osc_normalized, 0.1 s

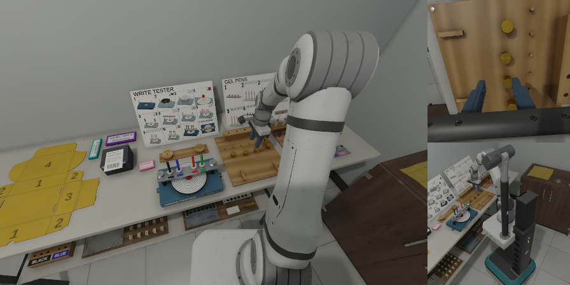R 537 -48 969, -1 1 -100, 96 26 0, 42. Base. Camera 3 150 1544, 68 0 -74, 0 -100 0

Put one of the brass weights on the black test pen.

[0.074, -0.135, -0.064, 0.000, 0.000, 0.000, 0.23, 0.000, 0.000, 0.000]
